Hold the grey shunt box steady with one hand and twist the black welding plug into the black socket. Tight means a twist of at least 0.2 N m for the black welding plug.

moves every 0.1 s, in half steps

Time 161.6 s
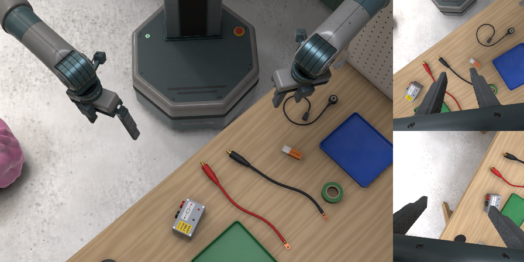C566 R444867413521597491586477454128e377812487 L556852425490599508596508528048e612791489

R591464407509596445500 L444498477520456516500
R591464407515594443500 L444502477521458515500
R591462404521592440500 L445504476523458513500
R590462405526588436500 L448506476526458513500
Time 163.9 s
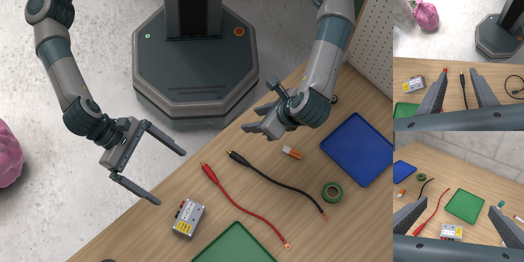C566 R482852372572560466457500410128e405822476 L533856413460587529559500581048e581799477

hold
R502498504 L501500506
R502504504e511506496 L501506506e483508496
R502514504e513516497 L501516506e481516498
R500526503e513528497 L501526506e480530496
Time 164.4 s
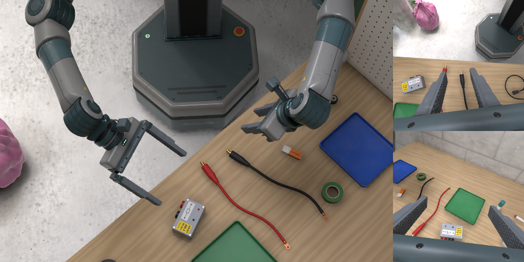C566 R482853372572560466457500410128e405823476 L533858413460587529559500581048e581800477

R500536503e511538496 L499536504e481540495
R500548503e511548496 L501548506e483552496
R500558503e511558496 L501558506e483560496
R500564503e513562497 L501566506e483568496
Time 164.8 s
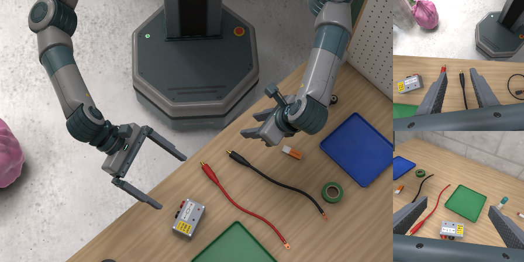C566 R482862372572560466457500410128e405830476 L533866413460587530559500581048e581807477

R499570504e513566497 L501572506e483570496
R499566504e513564497 L501566506e483568496
R500562503e513562497 L501562506e483564496
R502558504e513560497 L501558506e483562496
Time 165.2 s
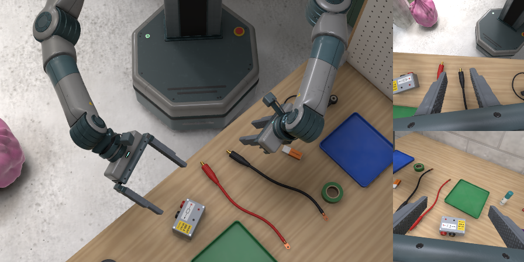C566 R482873372572560466457500410128e405841476 L533878413460587530559500581048e581818477

R502556504e511558496 L501558506e483562496
R502556504e511558496 L501556506e483562496
R500556503e511558496 L499556504e483562496
R500558503e511558496 L499558504e483562496
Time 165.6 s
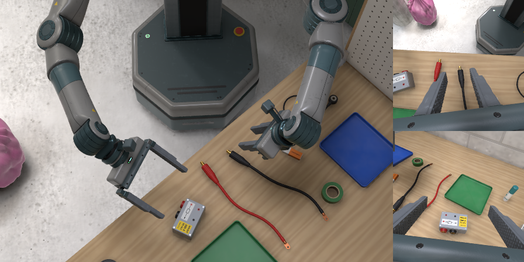C566 R482883372572560466457500410128e405851476 L533888413460587530559500581048e581828477

R500558503e511558496 L499558504e483562496
R500556503e511558496 L502558504e483562496
R499556504e511560496 L502556504e483562496
R499558504e511560496 L501558506e483562496
